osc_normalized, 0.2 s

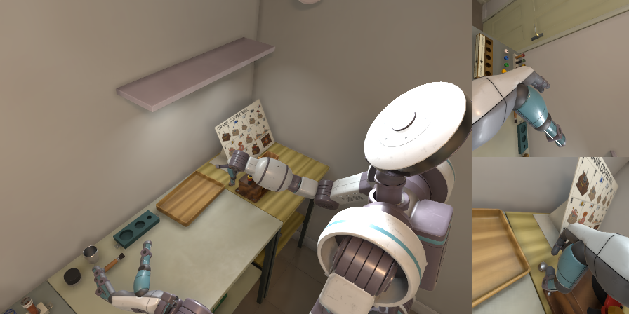R 778 -241 844, 0 0 -100, 64 -77 0, 19, tips 24 31 134, 25 86 135, 9 55 93. L 540 543 1252, 88 -47 11, -47 -80 36, 119, tips 21 14 152, 30 -130 154, 6 -130 154. Base. Camera 38 754 2001, 46 -63 -63, -79 -62 4

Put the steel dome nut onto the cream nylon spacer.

[0.000, 0.006, -0.005, 0.004, 0.001, -0.012, 0.68, 0.000, 0.000, 0.000, 0.000, 0.000, 0.000, 0.000, 0.000, 0.000, 0.000, 0.000, 0.000, 0.000, 0.000, 0.000, -1.00, 0.000, 0.000, 0.000, 0.000, 0.000, 0.000, 0.000, 0.000, 0.000, 0.000, 0.000, 0.000]
